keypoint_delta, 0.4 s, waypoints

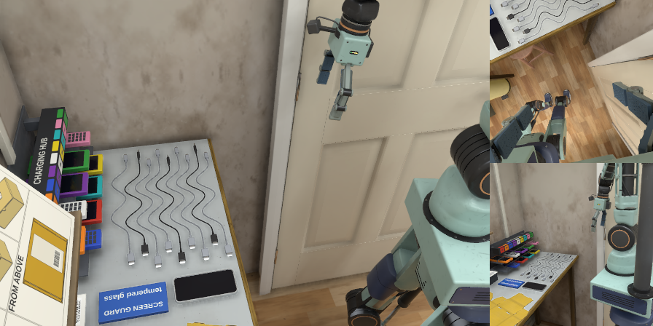R 215 605 897, -15 99 -1, -7 0 100, 138. Base. Camera 929, 2 67 74, 100 -3 0

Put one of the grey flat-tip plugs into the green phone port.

R383536487467487490438486487
